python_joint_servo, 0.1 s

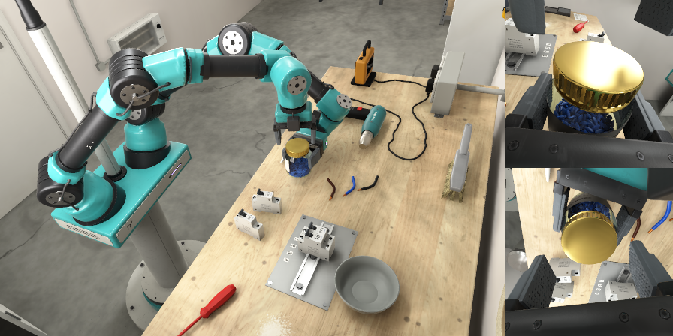R joints -36 53 66 -17 73 114, 672 108 1070, 1 0 -100, 95 31 1, 85. L joints 5 52 72 62 88 56, 672 117 987, -16 -98 -7, -99 16 0, 77. Camera 987 -658 1735, -39 63 -68, 90 41 -13
right.servo_j([-0.623, 0.922, 1.151, -0.299, 1.281, 1.995])
right.gripper.move(0.085)
left.servo_j([0.082, 0.916, 1.261, 1.085, 1.536, 0.976])
left.gripper.move(0.077)

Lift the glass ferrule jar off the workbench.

right.servo_j([-0.624, 0.927, 1.152, -0.299, 1.275, 1.997])
left.gripper.move(0.067)
